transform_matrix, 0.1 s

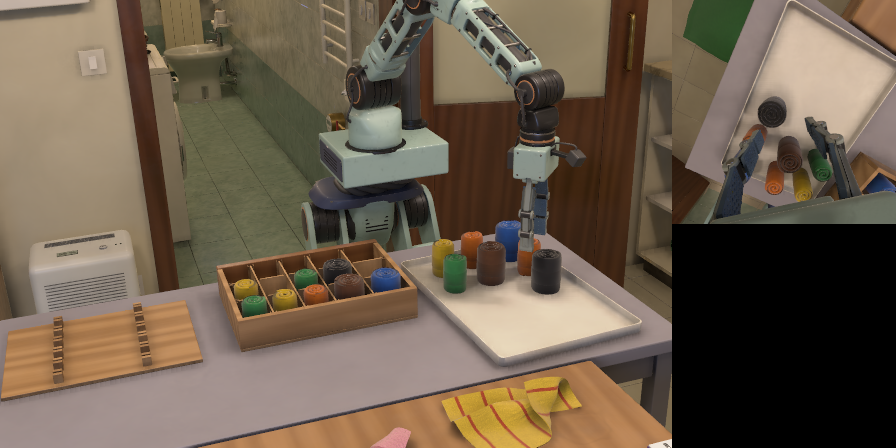R 597 125 129, 0 0 -100, 71 -71 0, 74. Base. Camera 1948 -633 801, -89 24 -39, 28 96 -5
matrix: 0.708 0.707 0.000 0.597 0.707 -0.708 0.000 0.125 0.000 0.000 -1.000 0.129; gripper: 0.074
base: 0.000 0.000 0.000

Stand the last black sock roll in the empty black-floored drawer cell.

matrix: 0.708 0.707 0.004 0.600 0.707 -0.708 0.006 0.150 0.007 -0.001 -1.000 0.124
